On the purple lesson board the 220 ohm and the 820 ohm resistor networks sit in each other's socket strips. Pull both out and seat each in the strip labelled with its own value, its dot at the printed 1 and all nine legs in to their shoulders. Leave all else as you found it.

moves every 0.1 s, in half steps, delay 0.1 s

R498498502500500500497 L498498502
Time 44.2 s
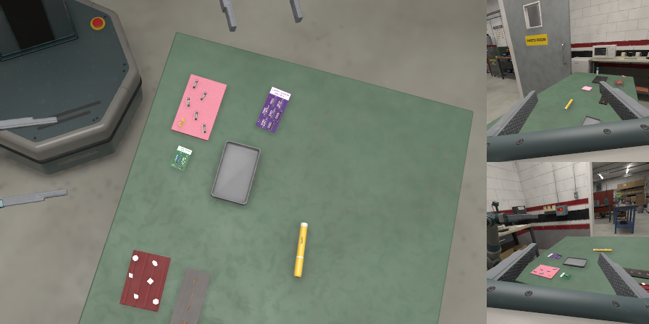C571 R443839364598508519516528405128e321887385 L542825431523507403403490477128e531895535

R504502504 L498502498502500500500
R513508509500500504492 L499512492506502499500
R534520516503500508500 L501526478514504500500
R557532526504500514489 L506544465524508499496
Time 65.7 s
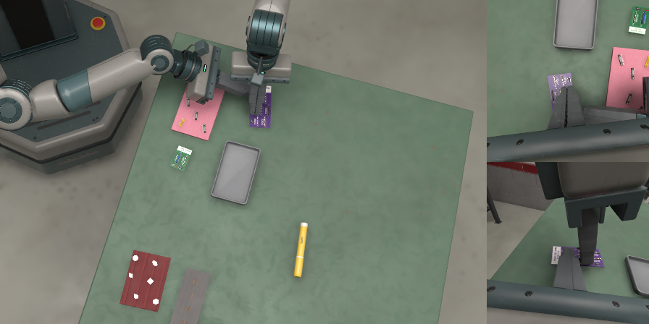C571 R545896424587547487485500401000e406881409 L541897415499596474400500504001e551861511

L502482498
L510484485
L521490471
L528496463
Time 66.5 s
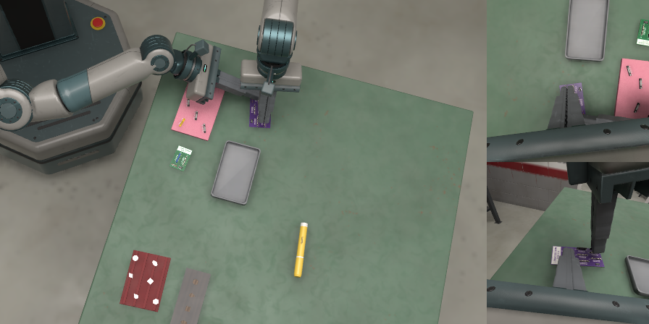C571 R545896424587547487485500401000e406881409 L547895408499597474400500504001e551861504

L500504498
hold
hold
hold
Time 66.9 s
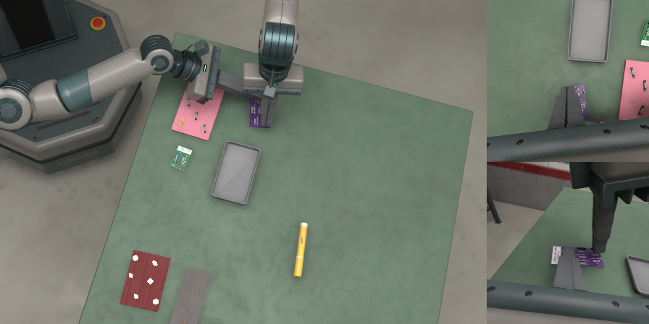C571 R545896424587547487485500401000e406881409 L547896407499597474400500504001e550862504

L500500500
L498502500500502500500
L498504500
L498506500
L500506500
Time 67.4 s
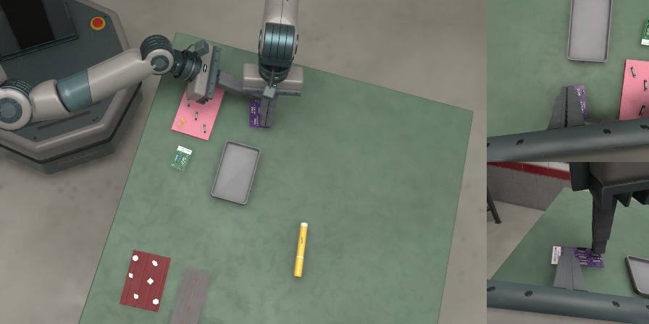C571 R545896424587547487485500401000e406881409 L547896407499597474400500504001e550862504

L500506500
hold
hold
L500508500
L500514500
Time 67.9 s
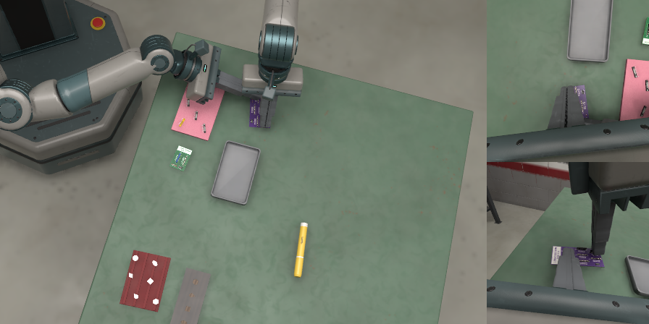C571 R545896424587547487485500401000e406881409 L547897407499596474400500505001e550862504

L500520500
L500524500
L500526500
L500522500
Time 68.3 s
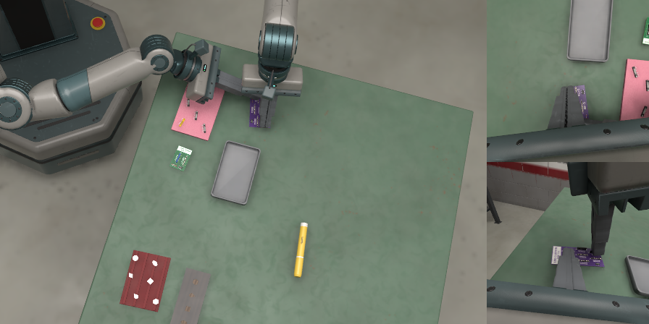C571 R544896425587547487485500401000e406881409 L547898407499596473400500505001e550863504

L500514500e495512495
L500506500
L500504500
L500502500502500500500
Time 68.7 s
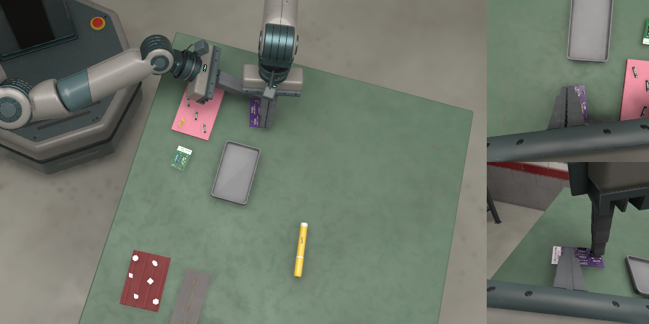C571 R545896425587547487485500401000e406881410 L547898407499596473400500504001e550863504

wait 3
L500500500
L500498500
hold
L500500500
hold
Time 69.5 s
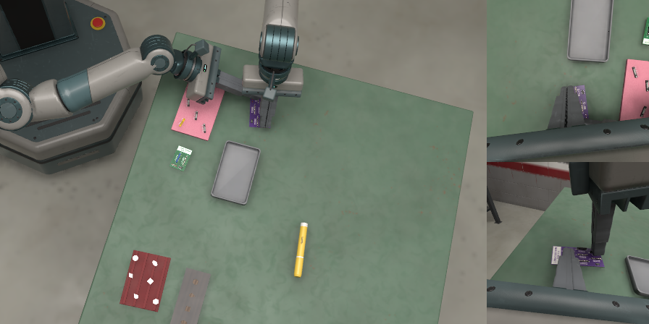C571 R545896425587547487485500401000e406881409 L547898407498597474400499504001e550863503

hold
R498506498
R496496498500500504510
R490482501500500504507
R481468508500500502510 L500498500
R459456509 L500494500500502498500
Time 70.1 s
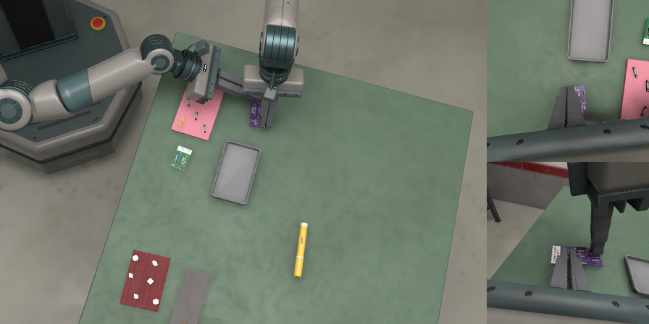C571 R544895424587548487485500401007e406880409 L548898407498597474400499504001e550863503

R435454510500500500515e468494465 L500488500500506498500
R421454509 L504488498500518500500
R419456509500500500505 L507490495500528500500
R432466508 L509494493500538500500
